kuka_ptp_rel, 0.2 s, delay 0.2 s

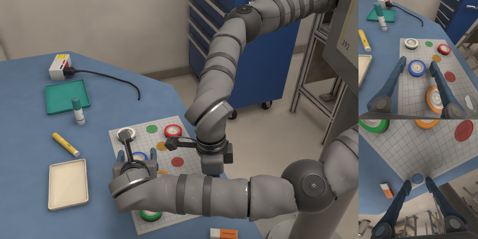R joints 83 -17 -97 53 -117 101 -132, 488 202 24, -12 2 -99, -17 -99 0, 43. L joints 59 20 -51 43 -95 90 -113, 679 67 32, 0 -87 -50, -100 0 0, 70. Camera 631 710 692, -8 -76 -64, -99 10 0

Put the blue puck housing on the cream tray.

R: PTP_REL {A1 -0.14, A2 -0.01, A3 -0.09, A4 -0.03, A5 0.01, A6 -0.14, A7 0.05}
L: PTP_REL {A1 0.01, A2 -0.09, A3 -0.03, A4 -0.22, A5 0.03, A6 0.00, A7 -0.14}
